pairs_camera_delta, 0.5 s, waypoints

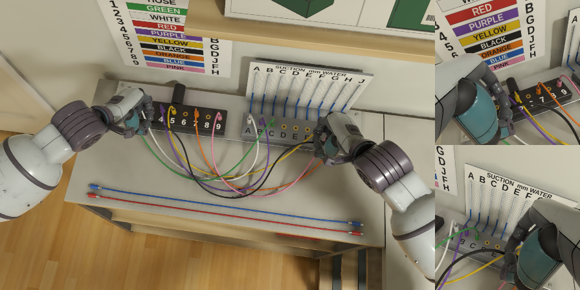R 257 -5 969, -29 29 91, 13 -93 34, 0, tips 24 48 134, 28 65 136, 9 56 78. L -184 -62 995, 31 38 87, -13 93 -36, 0, tips 24 -48 134, 28 -65 136, 9 -56 78. Base. Camera 1094, -1 -35 -94

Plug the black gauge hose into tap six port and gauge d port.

R: position x=-59 y=-69 z=+26 rotation rx=+3.0 ry=-18.7 rz=+7.4 thumb thumb_x=+4 thumb_y=+22 thumb_z=-14 index index_x=+5 index_y=-20 index_z=-15 middle middle_x=+0 middle_y=+0 middle_z=+0 | L: position x=+78 y=-52 z=+20 rotation rx=-2.5 ry=+18.9 rz=-6.6 thumb thumb_x=+4 thumb_y=-23 thumb_z=-15 index index_x=+5 index_y=+20 index_z=-15 middle middle_x=+0 middle_y=+0 middle_z=-1 | base forward=+0 left=+0 turn_left=+0.0
